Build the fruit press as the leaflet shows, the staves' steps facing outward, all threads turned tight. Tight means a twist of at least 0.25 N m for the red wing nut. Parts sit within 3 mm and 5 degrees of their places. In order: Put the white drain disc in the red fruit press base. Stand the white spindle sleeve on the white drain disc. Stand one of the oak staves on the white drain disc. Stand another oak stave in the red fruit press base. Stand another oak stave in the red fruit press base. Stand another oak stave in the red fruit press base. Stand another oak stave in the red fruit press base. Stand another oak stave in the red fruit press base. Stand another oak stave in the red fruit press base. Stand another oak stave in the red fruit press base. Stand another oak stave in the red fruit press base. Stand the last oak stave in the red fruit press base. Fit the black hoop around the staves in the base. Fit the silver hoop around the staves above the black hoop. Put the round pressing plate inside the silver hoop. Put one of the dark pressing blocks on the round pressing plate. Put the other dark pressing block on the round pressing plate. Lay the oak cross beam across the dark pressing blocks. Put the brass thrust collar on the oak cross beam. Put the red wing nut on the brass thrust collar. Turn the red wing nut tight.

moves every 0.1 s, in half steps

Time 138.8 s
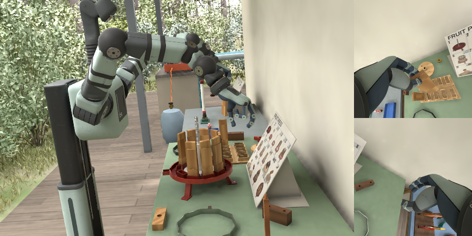C514 R545573516500600499590500456036t512515604i519564605m506563605r492534555e455504519 L551570694498598478405492470007t512472604i520453606m505452605r492464547e463516713

L457490411499560506500
L456490413502562505500
L455492415502562505500
L453490416502562505500
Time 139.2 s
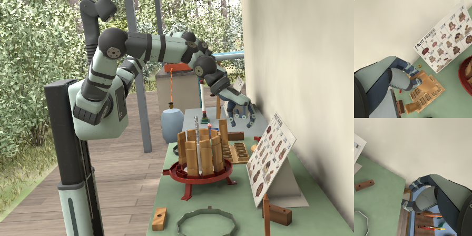C514 R545573516500600499590500456036t512515604i519564605m506563605r492534555e455504519 L542568676485598484402488516007t512472604i520453606m505452605r492464547e460514712

L449490419503560504500
L447492422503560504500
L445492423503562504500
L444492425504562502500
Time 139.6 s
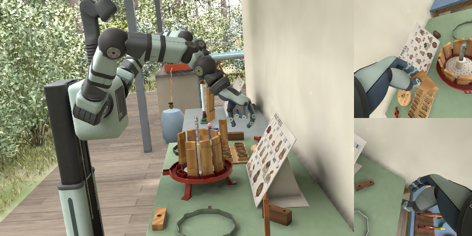C514 R545573516500600499590500456036t512515604i519564605m506563605r492534555e455504519 L530567659478598496420485558007t512472604i520453606m505452605r492464547e461511710

L441492426504560502500
L438490427504560502500
L434490427504562500500
L431490427504562500500
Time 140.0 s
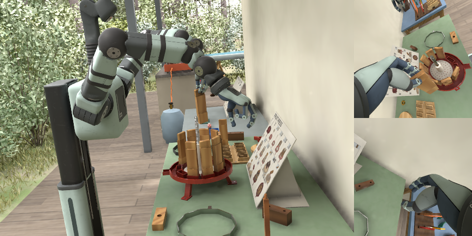C514 R545573516500600499590500456036t512515604i519564605m506563605r492534555e455504519 L517565644479597510455481587007t512472604i520453606m505452605r492464547e462507704

L429492431504560500500e514484467
L425492431504560500500e513486466
L420492431505560498500t504482494i498510496m500507497r499499499e510482462
L419494430504562497500
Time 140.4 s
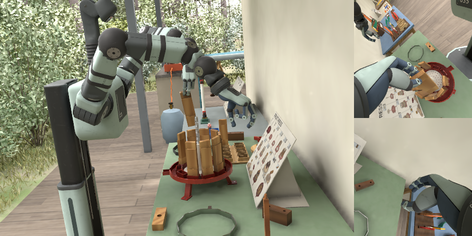C514 R545573516500600499590500456036t512515604i519564605m506563605r492534555e455504519 L501564629488597522498477597007t513472604i520453606m506452605r491464547e463503697

L414498430504562497500
L411508428504560497500
L411518428502560496500
L415538433502558496500
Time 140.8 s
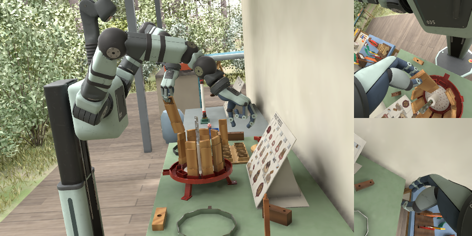C514 R545573516500600500590500456036t512515604i519564605m506563605r492534555e455504519 L483567613502596527541474587007t513472604i520453606m506452605r491463547e465499686

L425560440502556496500
L450586461499552497500
L473604482499546497500
L489610499499540497500e545530442
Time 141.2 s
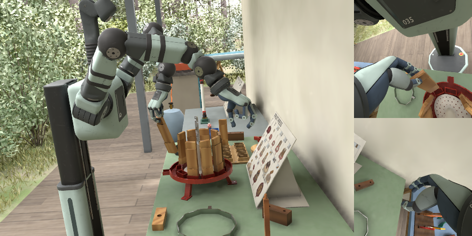C514 R545573516500600500590500456036t512515604i519564605m506563605r492534555e456504519 L474587605514596525570472566007t513472604i520453606m506452605r491463547e472500671

L499604506499534497500e544536448
L509580513499522497500e533532465
L514554516499510497500e524524483
L513530515
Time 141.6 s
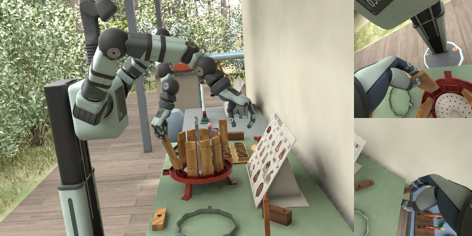C514 R545573516500600500590500456036t512515604i519564605m506563605r492534555e455504519 L477603608519596523578471556007t513472604i520453606m506452605r491463547e480506663

L510516512
L505506507
hold
hold
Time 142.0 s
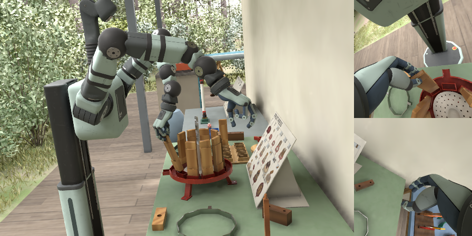C514 R545573516500600500590500456036t512515604i519564605m506563605r492534555e455504519 L478605609519596523578471556007t513472604i520453606m506452605r491463547e481507663

hold
hold
hold
hold
L501498503
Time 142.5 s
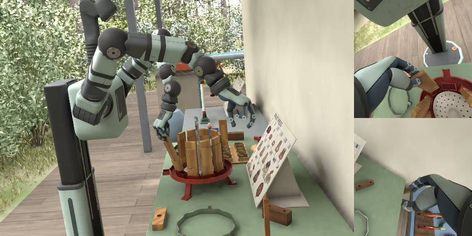C514 R545573516500600500590500456036t512515604i519564605m506563605r492534555e455504519 L478604608519596523578471556007t513472604i520453606m506452605r491463547e481507663

hold
L500500504
hold
hold
